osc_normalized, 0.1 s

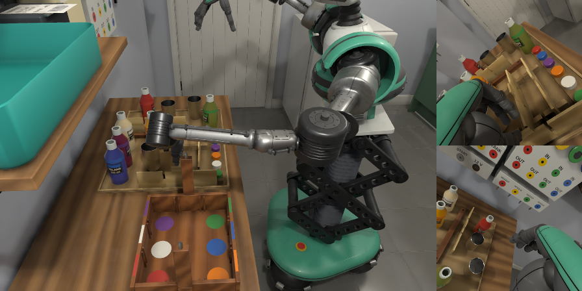R 484 -4 371, 0 0 -100, 100 0 0, 96, tips 15 -12 123, 21 106 124, 4 106 125, -13 107 122, -28 104 102. L 527 384 118, 4 -15 -99, -21 97 -15, 14, tips 15 -32 125, 24 -61 125, 6 -61 125, -10 -41 66, -21 -39 60. Base. Camera 299 1026 641, 14 -80 -58, -99 -17 0

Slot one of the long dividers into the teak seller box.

[0.000, 0.000, 0.000, 0.000, 0.000, 0.000, -1.00, 0.000, 0.000, 0.000, 0.000, 0.000, 0.000, 0.000, 0.000, 0.000, 0.000, 0.000, 0.000, 0.000, 0.000, 0.000, 0.006, 0.002, -0.051, 0.000, 0.000, 0.000, 0.72, 0.000, 0.000, 0.000, 0.000, 0.000, 0.000, 0.000, 0.000, 0.000, 0.000, 0.000, 0.000, 0.000, 0.000, 0.000, 0.000, 0.000, 0.000]
